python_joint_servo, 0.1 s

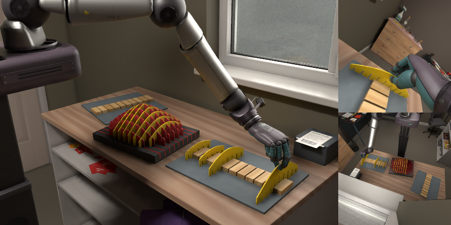R joints 38 94 13 52 77 -47 -48, 556 -444 87, 2 -25 -97, 5 -97 25, 0, tips 15 41 124, 24 54 126, 6 54 125, -10 40 63, -21 39 56. Torso joints 931. Base. Camera -290 -931 632, 61 70 -37, 74 -67 -4
arm.servo_j([0.657, 1.636, 0.231, 0.914, 1.335, -0.817, -0.829])
arm.gripper.move(0.000)
arm.move_thumb(0.015, 0.041, 0.124)
arm.move_index(0.024, 0.054, 0.126)
arm.move_middle(0.006, 0.054, 0.125)
arm.move_ring(-0.010, 0.040, 0.063)
arm.move_little(-0.021, 0.039, 0.056)
torso.move(0.931)
base.move(0.000, 0.000, 0.000)

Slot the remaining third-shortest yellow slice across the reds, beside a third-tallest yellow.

arm.servo_j([0.662, 1.584, 0.232, 0.972, 1.335, -0.825, -0.822])
arm.move_thumb(0.017, 0.054, 0.119)
arm.move_index(0.022, 0.046, 0.123)
arm.move_middle(0.006, 0.049, 0.123)
arm.move_ring(-0.010, 0.040, 0.060)
arm.move_little(-0.020, 0.039, 0.054)
